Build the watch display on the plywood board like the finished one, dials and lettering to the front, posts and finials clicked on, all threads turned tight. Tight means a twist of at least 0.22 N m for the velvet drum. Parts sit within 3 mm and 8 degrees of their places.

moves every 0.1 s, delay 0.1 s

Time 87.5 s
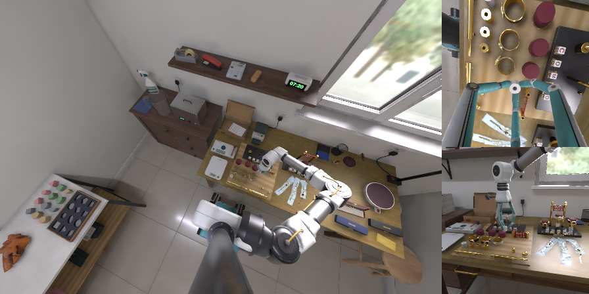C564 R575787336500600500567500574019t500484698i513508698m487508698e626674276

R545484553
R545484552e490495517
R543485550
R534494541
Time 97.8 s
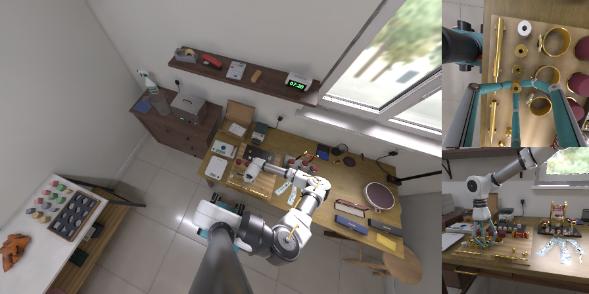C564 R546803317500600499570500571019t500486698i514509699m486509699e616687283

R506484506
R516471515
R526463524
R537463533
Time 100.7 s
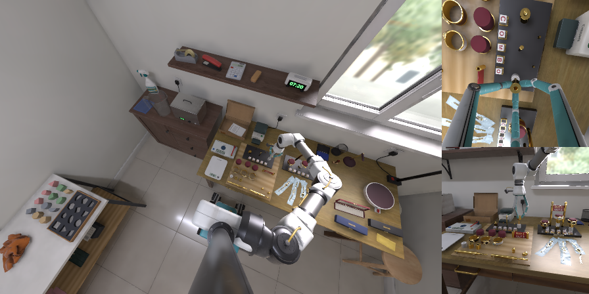C564 R602784366500600500570500571019t500485699i514508699m486508699e619674286

R498504499
R498505499
R499506499
R499506500t500521492m524481488
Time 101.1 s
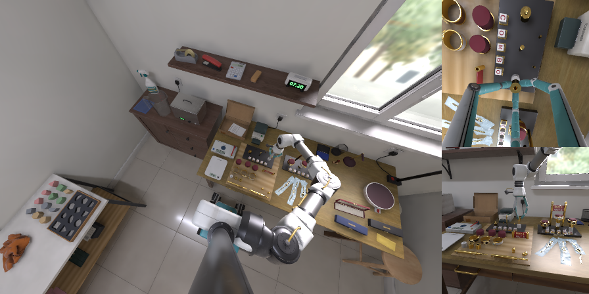C564 R601786366500600500570500571019t500485699i515508699m486508699e618675286

R499506500
R499506500
R498506499
R498505499
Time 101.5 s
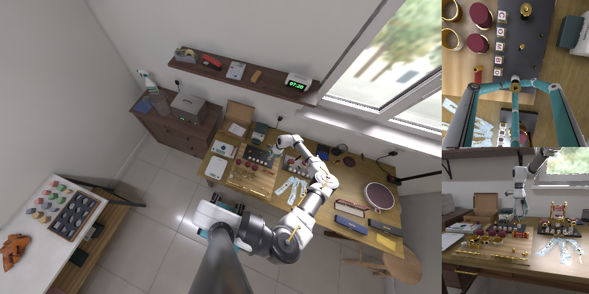C564 R602788366500600500570500571019t500485699i514508699m486508699e618677286

R499505499
R499506499
R499506499
R499506499
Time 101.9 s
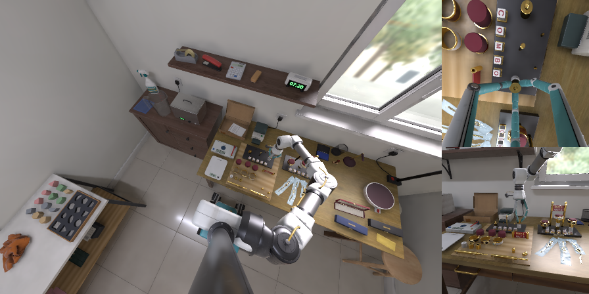C564 R602791366500600500570500571019t500485699i514508699m486508699e617678287

R499506499
R499504499
hold
hold
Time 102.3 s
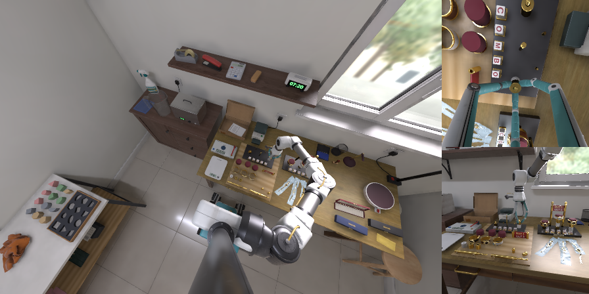C564 R602793366500600500570500571019t500485699i514508699m486508699e616680287

hold
Rt500516494i481487492m518485491
Rt500506499i494495498m506495498
Rt500499500i501500500m499500500
Rt500499500i501501500m499501500
Rt500498500i501501500m499501500
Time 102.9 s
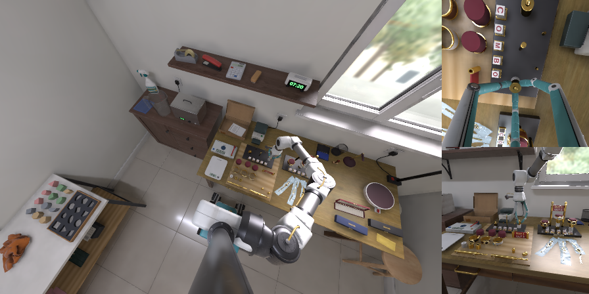C564 R602793366500600500570500571021t500483699i515508699m485508699e616680287

Rt500498500i501501500m498501500
Rt500494500i505502500m495503500
Rt500494500i505503500m495503500
hold
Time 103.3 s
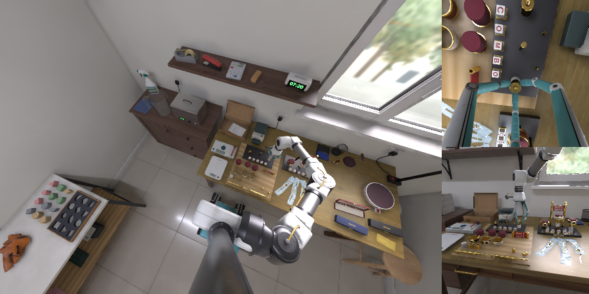C564 R602793366500600500570500571028t500480699i518510699m483510699e616680287

Rm498501500
hold
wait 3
R498493500
R497485499
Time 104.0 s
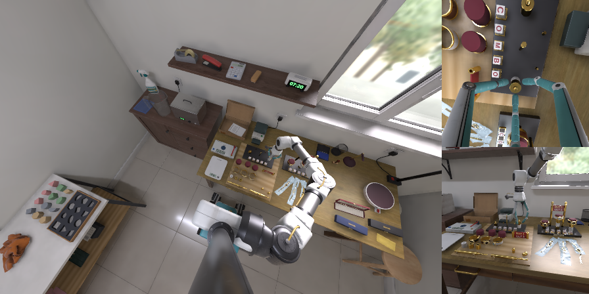C564 R602793366500600500570500571037t500476699i522512699m478512699e616680287

R493475495
R485469489
R469476478
R454486469
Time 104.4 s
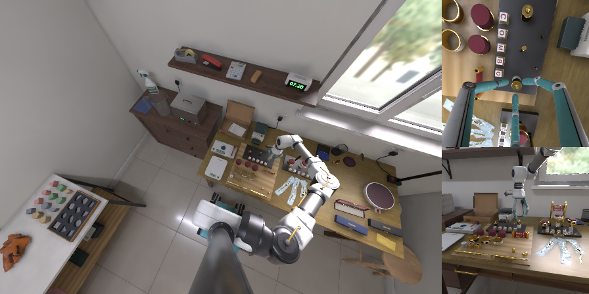C564 R600787364500600500570500571037t500476699i522512699m478512699e619676285

R445496462e508493492
R442499460
R441503459
R441506458
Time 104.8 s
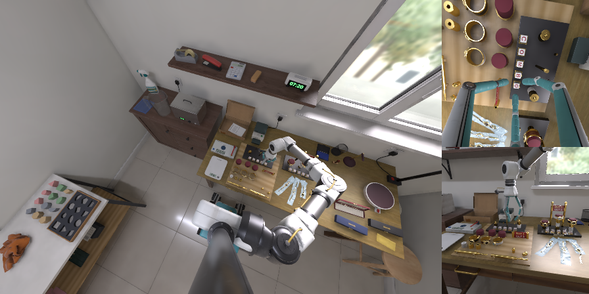C564 R584784354501600501570499571037t500476699i522512699m478512699e622672282

R441510459
R442513460
R442515460
R443515460
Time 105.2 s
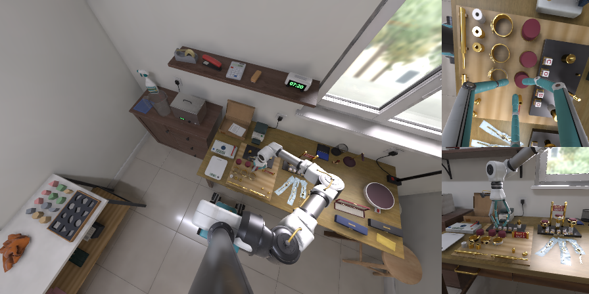C564 R564787340500600501570499571037t500476699i522512699m478512699e621675284

R442516460
R445516461
R454518468
R467519477
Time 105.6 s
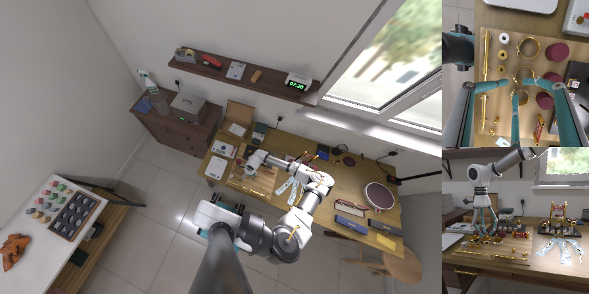C564 R545793327500600501570499571037t500476699i522512699m478512699e615681288

R481514487
hold
hold
hold
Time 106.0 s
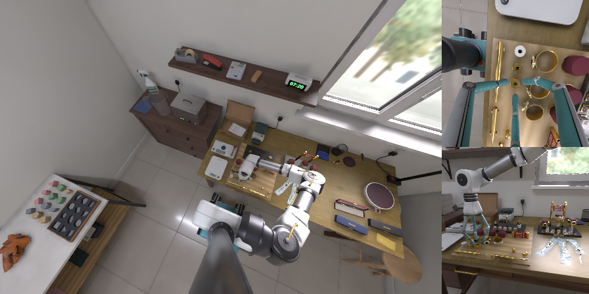C564 R537798321500600500570500571037t500475699i522512699m478512699e611686290

hold
R499505500
R499512500
R499516500
R499515500
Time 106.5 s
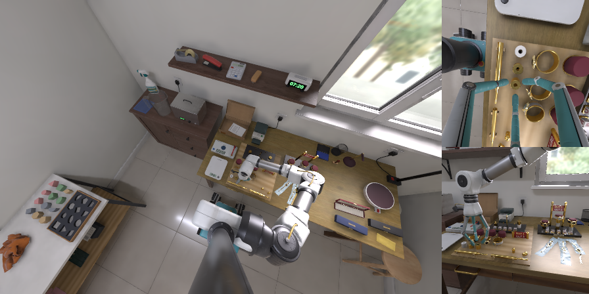C564 R537800321500600500570500571037t500475699i522512699m478512699e610687290

R499510499
R499505499
hold
hold
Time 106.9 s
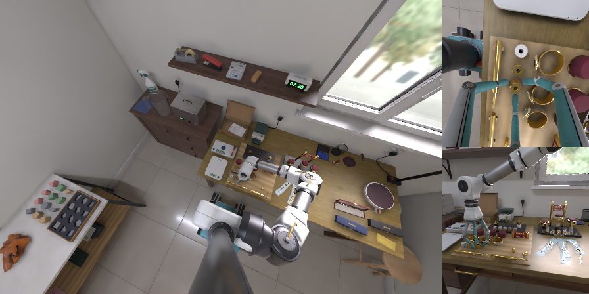C564 R537804321500600500570500571037t500475699i522512699m478512699e609690290

hold
Rt500504500i496498500m504498500
hold
Rt500504500i496498500m504498500
Rt500504500i496498500m504498500
